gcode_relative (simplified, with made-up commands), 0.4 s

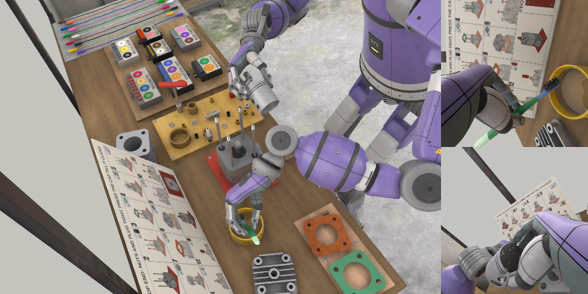R 383 -24 263, 2 96 -27, 100 -1 1, 47, tips 15 15 124, 24 77 125, 6 77 125, -10 42 56. L 551 219 107, 23 63 -74, -94 34 0, 6, tips 16 -34 124, 19 -56 126, 5 -55 125, -12 -52 120. Base. Camera 678 537 891, -18 -57 -80, -89 43 -11

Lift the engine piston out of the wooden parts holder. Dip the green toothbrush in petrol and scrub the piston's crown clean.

T1 G91 G1 X-32.0 Y26.4 Z-17.1 A9.3 B0.6 C0.4 S32.0
T1 M100 (middle) 0.3 1.2 0.7
T2 G91 G1 X0.0 Y0.0 Z0.0 A0.0 B0.0 C0.0 S0.0
